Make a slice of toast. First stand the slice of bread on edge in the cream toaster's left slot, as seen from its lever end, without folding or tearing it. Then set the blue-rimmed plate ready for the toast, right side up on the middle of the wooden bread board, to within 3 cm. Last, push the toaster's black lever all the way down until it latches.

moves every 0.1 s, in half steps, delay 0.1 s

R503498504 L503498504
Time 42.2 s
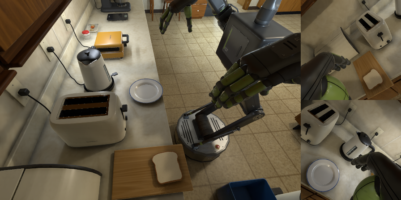C550 R529571404500600500401500490096t515488623i521606624m504606625r487607622l472604602e559538482 L551561304500600500599500511096t515512623i521394624m504394625r487393622l472396602e638555299

L502498501
L502502492
L503512477501500503500
L505524462503502504500
L505536448503504504500
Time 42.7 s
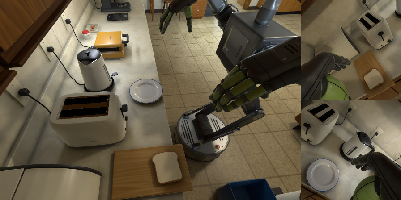C550 R529571404500600500401500490096t515488623i521606624m504606625r487607622l472604602e559538482 L551563300499600500599501511096t515512623i521394624m504394625r487393622l472396602e638560297

L504548438503504504500
L502564433503506504500
L495580434503508504500
L488596439502510501500
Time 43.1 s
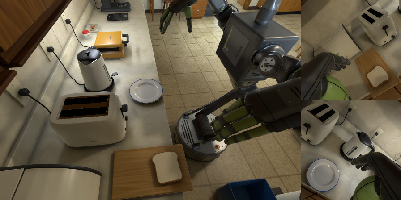C550 R529571404500600501401500490096t515488623i521606624m504606625r487607622l472604602e559538482 L552574288496600503600503507096t515512623i521394624m504394625r487393622l472396602e637571293

L479608450502514501500
L469618465501518498500e466598491
L459624483501520498500e454598500
L449622502498524499500e446592507
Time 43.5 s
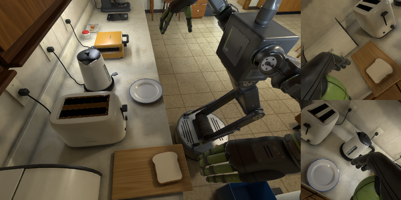C550 R529571404500600501401500490096t515488623i521606624m504606625r487607622l472604602e559538483 L546601275497600506600503495096t515512623i521394624m504394625r487393622l472396602e629597290

L444620520498526499500e440590515
L439608533496528498500e433582523
L439598546496530498500e435572528
L438582555496530500500e438558530
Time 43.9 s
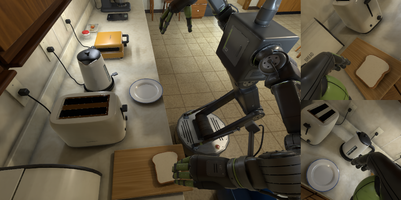C550 R529571404500600501401500490096t515488623i521606624m504606625r487607622l472604602e559538483 L533627279500600505597501475096t515512623i521394624m504394625r487393622l472396602e615615295

L444568558495528502500e444548531
L452554556495524502500e450538530
L461538547495520502500e459528526
L471526537495514502500e469520520
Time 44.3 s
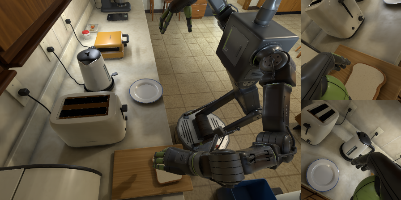C550 R529571404500600501401500490096t515488623i521606624m504606625r487607622l472604602e559538482 L521642291501600502590500456096t515512623i521394624m504394625r487393622l472396602e604624301

L484514525497508501500
L495504513499504502500
hold
hold
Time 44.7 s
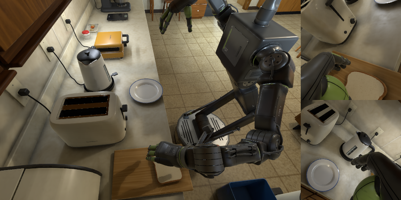C550 R529571404500600501401500490096t515488623i521606624m504606625r487607622l472604602e559538482 L517645295500600500587500451096t515512623i521394624m504394625r487393622l472396602e602625303

hold
hold
hold
L503494504
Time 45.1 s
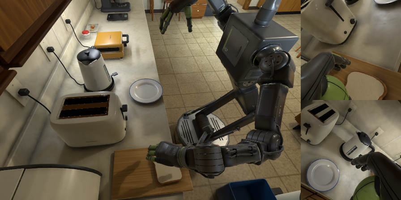C550 R529571404500600501401500490096t515488623i521606624m504606625r487607622l472604602e559538482 L517645295500600500587500451096t515512623i521394624m504394625r487393622l472396602e602625303

hold
L503494504
hold
hold
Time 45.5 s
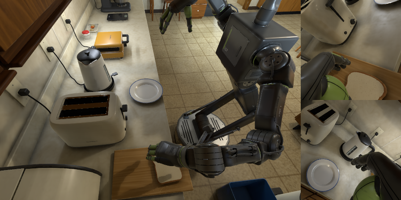C550 R529571404500600501401500490096t515488623i521606624m504606625r487607622l472604602e559538482 L518645295500600500587500451096t515512623i521394624m504394625r487393622l472396602e602625302

Lt500499500i500501500m500501500r500501500l500501500
L504500502t500489501i500512501m500512500r500512500l500509505
L505504503i500513501l500508504
L507508504t500485501i500513501m500512500r500512500
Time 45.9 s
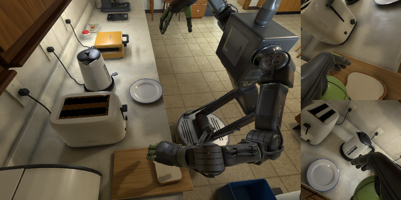C550 R529571404500600501401500490096t515488623i521606624m504606625r487607622l472604602e559538482 L518645295500600500587500451090t515506624i521402625m504400625r488400622l472400605e603626302

L506508506t500487500i500512500m500512500r500512500l501510504
L504508505t500487500i500512500m500512500r500512500l500513502
L505508503t500488500i500510500m500512500r500512500l500513501
L505508503t500488500i500511500m500512500r500512500l500510500
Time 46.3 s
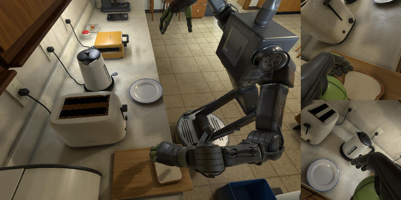C550 R529571404500600501401500490096t515488623i521606624m504606625r487607622l472604602e559538482 L518647296500600500587500451062t515492624i521416626m504413625r488413622l473412610e604627302

L505508503t500498500i500501500m500501500r500506500l500503499
L504508505i500502500m500501500r500502500
L504508505t500498500i500503500m500504500r500503500l500503500
L503508504m500505500
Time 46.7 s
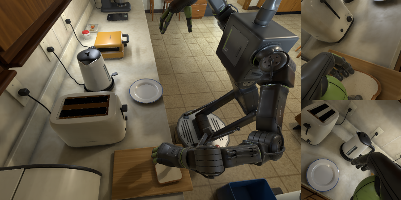C550 R529571404500600501401500490096t515488623i521606624m504606625r487607622l472604602e559538482 L519650296500600500587500451049t515485624i521422626m504421625r488423622l473421609e605628303

L501508503m500505500
L502508501t500493499i500505499
L504510502t501483497i500510498m500505499r500506500l500506500
L504510502t501485497r500507500
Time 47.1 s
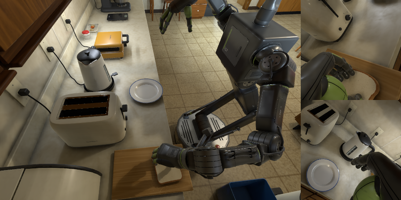C550 R529571404500600501401500490096t515488623i521606624m504606625r487607622l472604602e559538482 L519652296500600500587500451039t515480624i521427626m504426625r488426622l473424609e605629303

L501510503t501491498m500504499r500507500l500507500
L502494501t500499500i500503500m500503500r500506500l500505500
Ll500504500
Lr500503500
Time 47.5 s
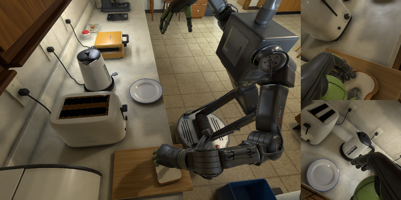C550 R529571404500600501401500490096t515488623i521606624m504606625r487607622l472604602e559538482 L519653296500600500587500451021t516469622i521435624m504431625r488434622l472432609e606629303

Lt500498500i500502500m500502500r500503500l500502500
Li500503500m500503500l500502500
Lt500497500l500502500
Lt500499500i500502500r500502500l500502500
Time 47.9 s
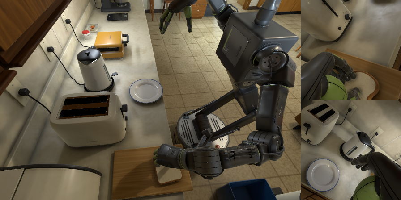C550 R529571404500600501401500490096t515488623i521606624m504606625r487607622l472604602e559538482 L519653296500600500587500451020t516469623i521436625m504432625r488437622l472435609e606629303

L503498504500498500500t499501501i500501500r500502500l500502500
L504498505500492500500t499502501r500503500l500502500
L505498503500484500500t499502501m500501500
L508498502500480500500l500502500
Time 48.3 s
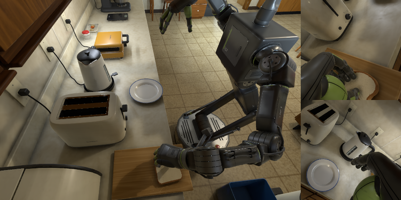C550 R529571404500600501401500490096t515488623i521606624m504606625r487607622l472604602e559538482 L519653296500600500589500455020t515470624i521437625m504434625r487440622l472438609e607629303

L509500505500476500500
L509500505500472500500m500502500
L510498503500470500500r500501500
L510498503500470500500t501501500
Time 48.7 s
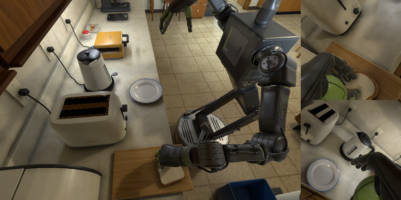C550 R529571404500600501401500490096t515488623i521606624m504606625r487607622l472604602e559538482 L521653296500600500595500470020t514471624i521437625m504434625r488440622l472439609e611631302

L510498503500468500500
L511498501500466500500
L511498501500464500500
L511498501500464500500
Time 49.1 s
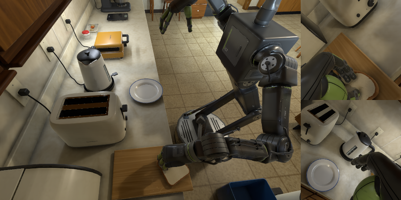C550 R529571404500600501401500490096t515488623i521606624m504606625r487607622l472604602e559538482 L523653296500600500600500497020t515472624i521437625m504435625r488441622l472439609e616632302

L511498501501466498500
L512500499501466498500
L512498499500468500500
L512498499500470500500
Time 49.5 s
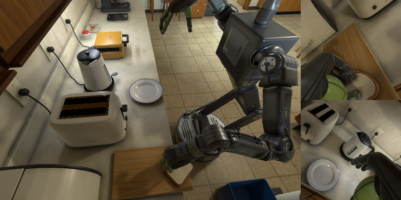C550 R529571404500600501401500490096t515488623i521606624m504606625r487607622l472604602e559538482 L524653296500600500597500524020t515472624i521437625m504435625r488441622l472439609e618634303

L512498499500470500500
L510498499500472500500
L509498500500476500500
L509500500500480500500
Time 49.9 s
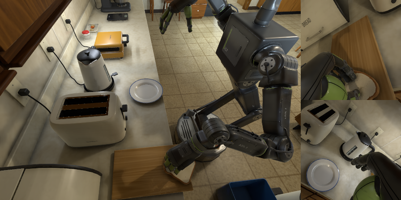C550 R529571404500600501401500490096t515488623i521606624m504606625r487607622l472604602e559538482 L526653295499600500590500544020t515472624i521437625m504435625r488441622l472439609e618635304

L507496499498486499500
L504488500499492497500t500503500i500496500m500497500r500495500l500495500
L505478503t500507500i500491500m500492500r500491500l500490501
L510470503t500509500i500489500m500490500r500486500l500487500
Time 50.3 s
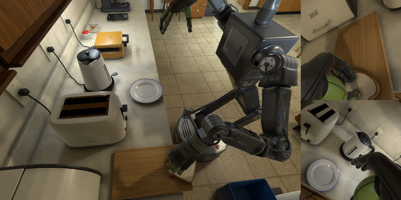C550 R529571404500600501401500490096t515488623i521606624m504606625r487607622l472604602e559538482 L527652295500600500586500552021t515472624i521437625m504435625r487440622l472438609e618636304

L514468503r500487500l501489500
L512478504l501492499
hold
hold
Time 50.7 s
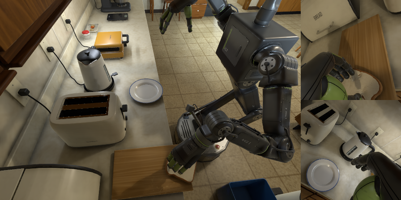C550 R529571404500600501401500490096t515488623i521606624m504606625r487607622l472604602e559538482 L529647295500600500585500552040t515481624i521426625m504425625r487425622l473423609e618634303

hold
R501496512 L511496501496502507500
R501496523 L521496502493504517500
R501492539 L539496503487508529500e574546527
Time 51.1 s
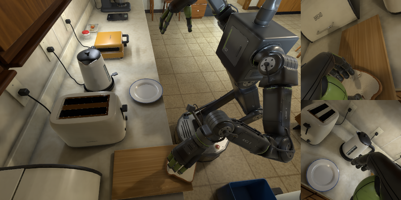C550 R529571405500600501401500490096t515488623i521606624m504606625r487607622l472604602e559538484 L530647295497600498586504551041t515481624i521426625m504425625r487424622l473422609e623635303

R499490552 L554496502480510541500e601568552
R496488562 L567498502477512551500e629578581
R495488568 L573498499474514556500
R495490563 L570504497471510557500
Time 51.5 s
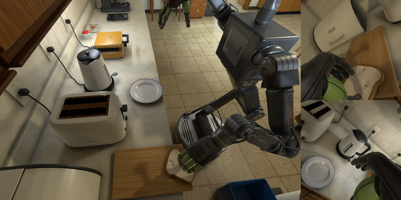C550 R528570416499600500401500490096t515488623i521606624m504606625r487607622l472604602e560540496 L541646295464592486583538540041t515481624i521426625m504425625r487424622l473422609e648650319

R496492554 L561510501471506557500
R495494538 L548520503472502555500
R497496526 L538528505475498555500
R499498515 L530536507477494556500
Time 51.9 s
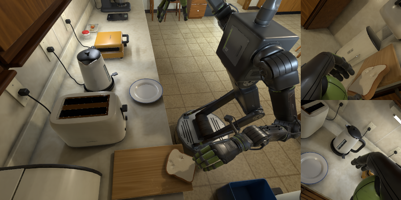C550 R527568426499600500401499490096t515488623i521606624m504606625r487607622l472604602e561541503 L551649295430566471561576524041t515481624i521426625m504425625r487424622l473422609e670654342

L523542508477490556500
L510542507477490551500
L496534503482492542500
L481522497486494531500
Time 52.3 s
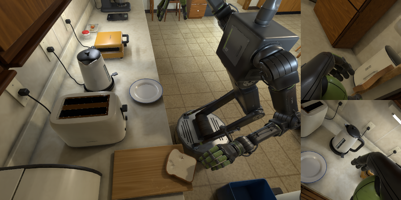C550 R527568427499600501401500490096t515488623i521606624m504606625r487607622l472604602e561541503 L555655295414528458526596512041t515481624i521426625m504425625r487424622l473422609e669657349

L468510487491494520500
L464504483493494512500
L466502484496496507500
L474500488497496505500
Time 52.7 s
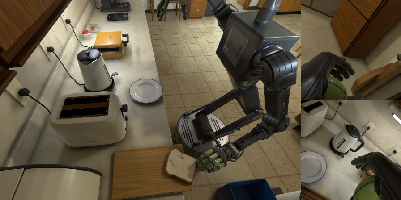C550 R527568427500600501401500490096t515488623i521606624m504606625r487607622l472604602e561541503 L549657292413514453512599506041t515481624i521426625m504425625r487424622l473422609e660662348

L483498493498498504500
L490498497
hold
hold
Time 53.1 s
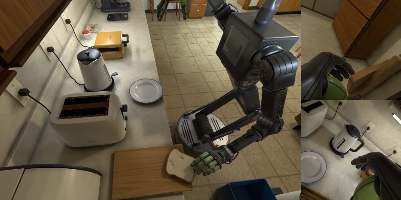C550 R527568427500600501401500490096t515488623i521606624m504606625r487607622l472604602e561541503 L545658290413510452509599505041t515481624i521426625m504425625r487424622l473422609e655663346

hold
hold
hold
R502496505
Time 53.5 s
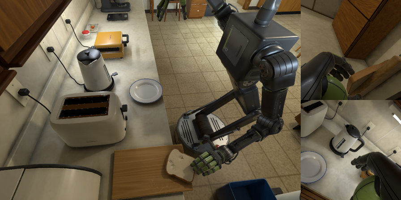C550 R527568427500600501401500490096t515488623i521606624m504606625r487607622l472604602e561541503 L545658290413511452509599505041t515481624i521426625m504425625r487424622l473422609e655663346

hold
hold
R503498504
hold
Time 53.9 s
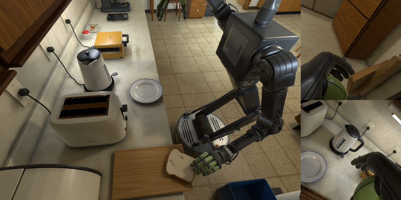C550 R527568428500600501401500490096t515488623i521606624m504606625r487607622l472604602e562541504 L545658290413511452509599505041t515481624i521426625m504425625r487424622l473422609e655663346

Lt500494500i500505500m500506500r500507500l500506500
Lt500488500i500511500m500512500r500513500l500512500
Lt500488500m500512500r500513500l500512500
Lt500489500i500511500m500512500r500513499l500512500
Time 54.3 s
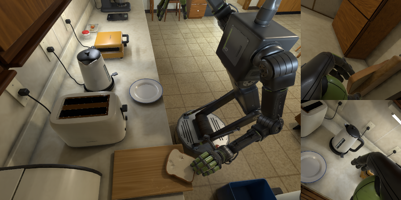C550 R527568428500600501401500490096t515488623i521606624m504606625r487607622l472604602e562541504 L545658290413511452509599505031t515476624i521430625m504430625r487430622l473428609e655663346

Lt500491500i500509500m500505500r500506499l500505500
Lt500498500i500504500m500505500r500505500l500505500
Lt500497500i500504500m500503500l500503500
Lt500498499i500501499m500502499r500505500l500506500
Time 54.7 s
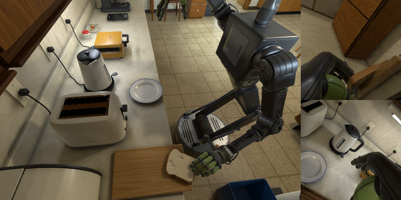C550 R527568428500600501401500490096t515488623i521606624m504606625r487607622l472604602e562541504 L545658290413511452509599505009t515465624i521441625m504440625r487441621l473438609e655663346

Lt501493498i500504499m500502499l500505500
Lt501493498i500504499m500502499r500504500l500505500
hold
Lt500496499l500501500e503494486
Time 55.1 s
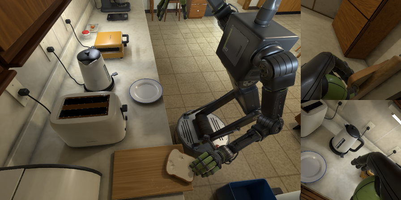C550 R527568428500600501401500490096t515488623i521606624m504606625r487607622l472604602e562541504 L545658290413511452509599505004t516462623i521443625m504443625r487447622l472445609e655663346

Le510486469
Lr500501500e513480459
Le510476456
Ll500501500e509474455
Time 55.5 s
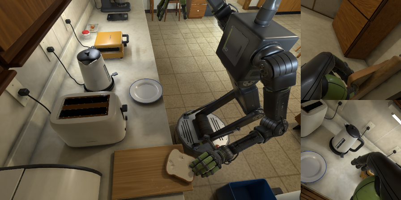C550 R527568428500600501401500490096t515488623i521606624m504606625r487607622l472604602e562542504 L545658290413510452509599505003t516461623i521444625m504443625r487447622l472446609e657661341

L499494502497500496500e509480466
L499488502496500491500t500497499e511490488
L497476505493500480500
L494464506486500467500
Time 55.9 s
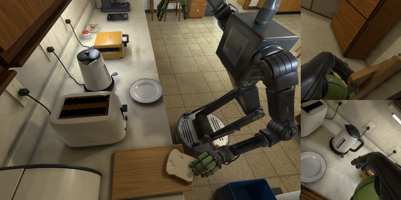C550 R527568428500600501401500490096t515488623i521606624m504606625r487607622l472604602e562541504 L544656290414514452514599503002t515461623i521444625m504443625r487448622l472446609e660656334

L490454506482500458500
L485446508477500449500
L478444511475504446500
L475446514475508446500
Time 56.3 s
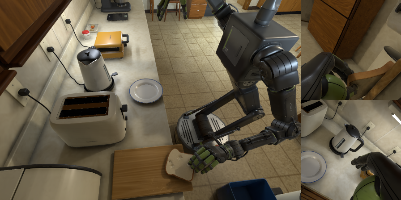C550 R527568428500600501401500490096t515488623i521606624m504606625r487607622l472604602e562541504 L542647291422535448546588489002t515460623i521444625m504443625r487448622l472447609e661657338

L470452513474510447500
L467458511474514447500
L465462511473516449500
L464464512472518451500
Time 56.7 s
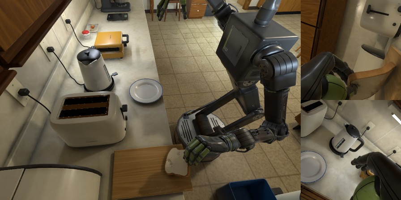C550 R527568428500600501401500490096t515488623i521606624m504606625r487607622l472604602e562541504 L535638293435553445574559469001t515460623i521444625m504443625r487448622l472447609e648656327

L464466517471522453500
L464466521470526454500e448406395
L462460525469528461500e445400409
L460452528470532468500e445392420
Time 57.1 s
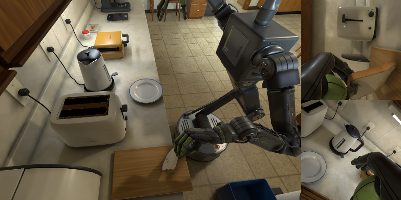C550 R527568428499600501401500490096t515488623i521606624m504606625r487607622l472604602e562541504 L527631296446561442581522446001t515460623i521444625m504443625r487448622l472447609e637637305

L456444531475534480500
L450434534480534491500
L442424539486534501500
L437418541492534511500e430468494
